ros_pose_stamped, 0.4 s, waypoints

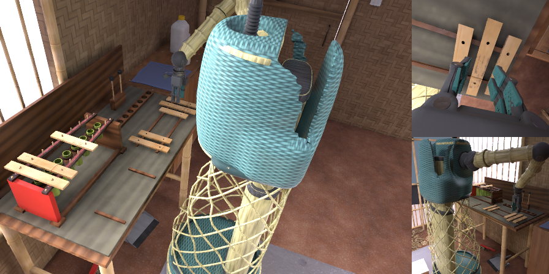R 432 -432 101, 0 0 -100, -5 -100 0, 49. Base. Camera -58 1007 1084, 16 -75 -64, -95 -28 10
pose: {position: {x: 0.4316, y: -0.4317, z: 0.1011}, orientation: {x: 1.000, y: -0.024, z: 0.000, w: 0.000}}
gripper: {position: 0.0485}
base: {forward: 0.0000, left: 0.0000, turn_left: 0.000}

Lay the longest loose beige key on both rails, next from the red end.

pose: {position: {x: 0.4267, y: -0.4327, z: 0.0436}, orientation: {x: 1.000, y: -0.024, z: 0.000, w: 0.004}}
base: {forward: -0.0002, left: 0.0000, turn_left: -0.001}
